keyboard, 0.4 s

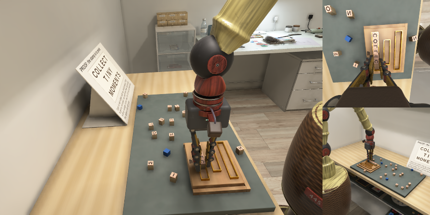R 91 400 374, 0 100 0, 100 0 2, 15. Camera 472, -2 53 85, 100 5 0

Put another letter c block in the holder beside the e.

> s1 z15
